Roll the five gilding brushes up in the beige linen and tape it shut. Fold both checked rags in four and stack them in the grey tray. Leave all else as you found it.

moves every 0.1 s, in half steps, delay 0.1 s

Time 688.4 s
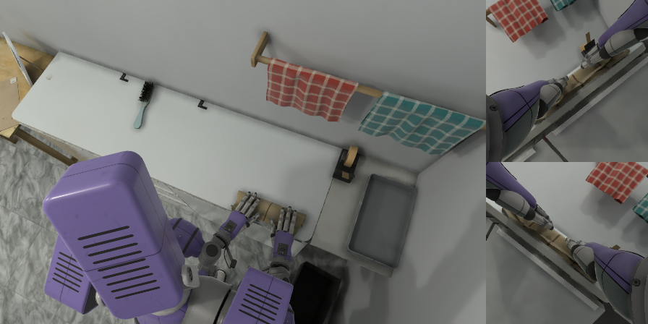C568 R512799293511589544522455587030t556604574i527644596m504653602r482645597e497740182 L479799308526589537450545426030t555396574i527356597m504347602r482356598e389744305

hold
Ri500499501
hold
hold
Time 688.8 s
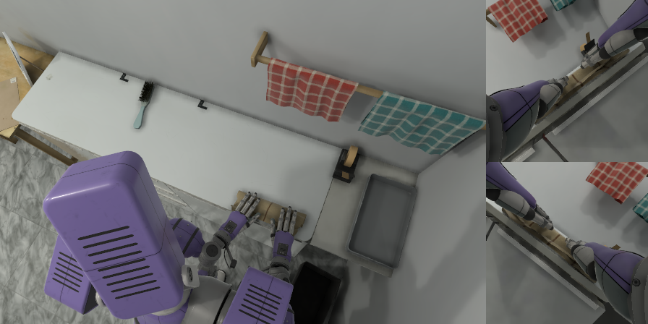C568 R512799293511589544522455587030t556604574i527644596m504653602r482645597e497740182 L479799308526589537450545426030t555396574i527356597m504347602r482356598e389744305

hold
R500502500 L500502502
R500504500i500499501 L500504502
hold
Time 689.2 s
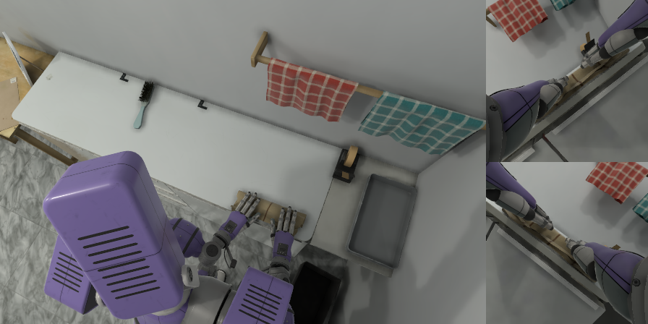C568 R512799293511589544522455587030t556604574i527644596m504653602r482645597e497740182 L479799308526589537450545426030t555396574i527356596m504347602r482356598e389744305

hold
Ri500498503
hold
Li500501501
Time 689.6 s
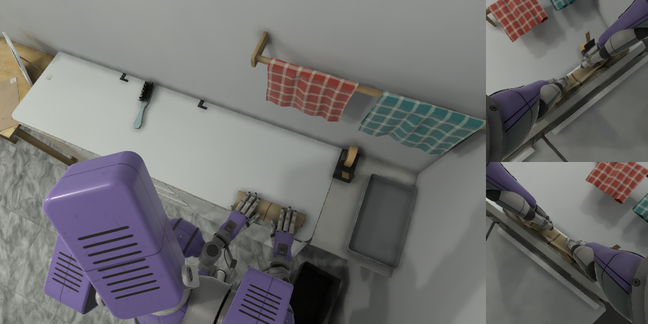C568 R512799293511589544522455587030t556604574i527644596m504653602r482645597e496740182 L479799308526589537450545426030t555396574i527356596m504347602r482356598e389744304

hold
Ri500497503
hold
Ri500498502
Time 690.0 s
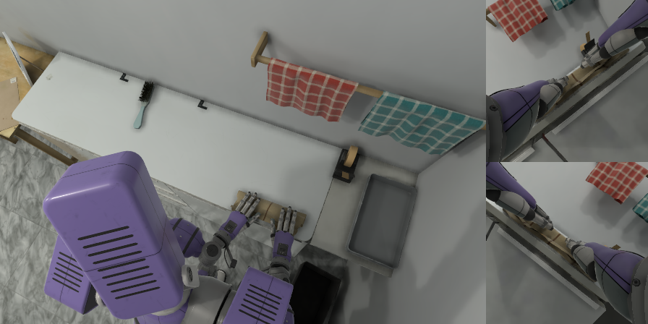C568 R512799293511589544522455586030t556604574i527644596m504653602r482645597e496740182 L479799308526589537450545426030t555396574i527356596m504347602r482356598e389744304

Ri500497503
Li501501501
L500502500
hold
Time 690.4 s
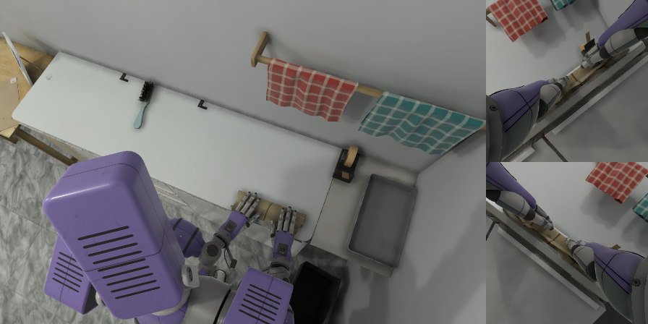C568 R512799293511589544522455587029t556604574i527643597m504653602r482645597e496740182 L479799308526589537450545426030t555396574i527356596m504347602r482356598e389744304

Li500501502
hold
Ri499498503 Li500502502
Li500501501
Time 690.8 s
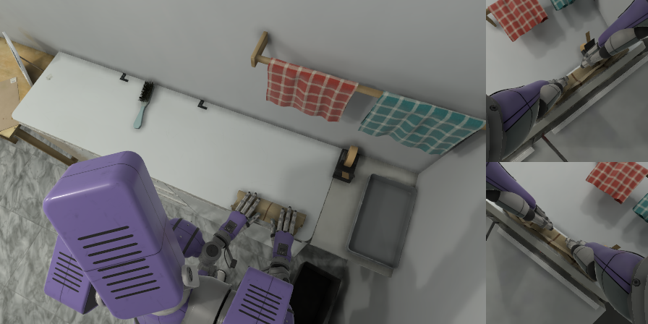C568 R512799293511589544522455587029t556604574i527643597m504653602r482645597e496740182 L479799308526589537450545426030t555396574i527356596m504347602r482356598e389744304

Li500502501
Ri500498502 Li500502502
Ri500499501
Ri500499501 Li500500501
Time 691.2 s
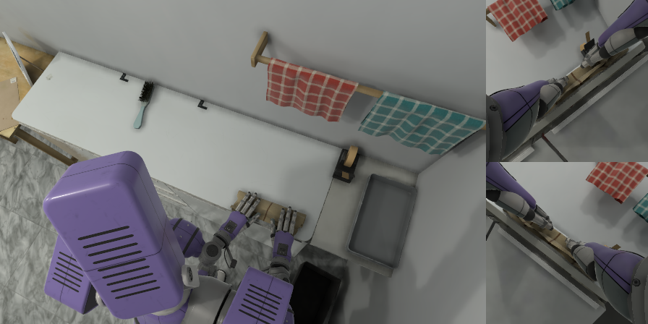C568 R512799293511589544522455587029t556604574i526643598m504653602r482645597e496740182 L479799308526589537450545426029t555396574i527357597m504347602r482356598e389744304

hold
R500500502i500499501 L500500502i499500500
R503500506 L503500506
R503500508i501500500 L503500508
